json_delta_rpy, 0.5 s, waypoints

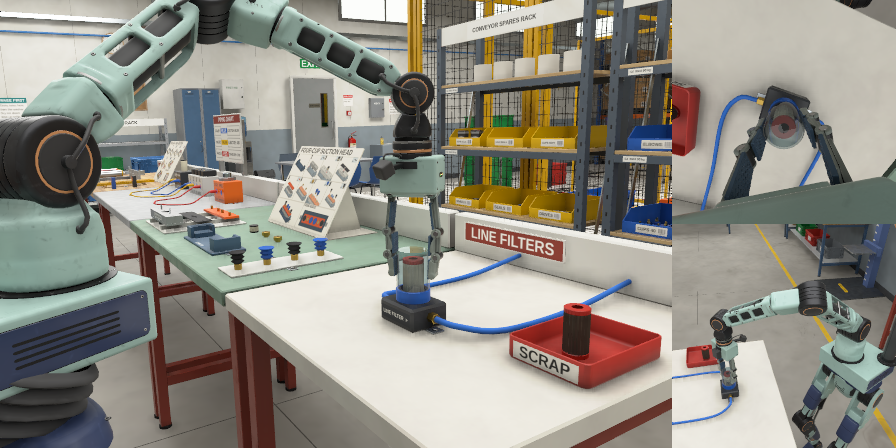R 506 -250 102, -1 0 -100, -17 98 0, 55. Base. Camera -289 -665 339, 80 58 -18, 58 -81 -3

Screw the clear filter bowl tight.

{"arm": {"position": {"x": 2.0, "y": 2.2, "z": 1.9}, "rotation": {"roll": -0.2, "pitch": -0.4, "yaw": -27.3}, "grip": 0.30}, "base": {"forward": 0.0, "left": 0.1, "turn_left": 0.0}}
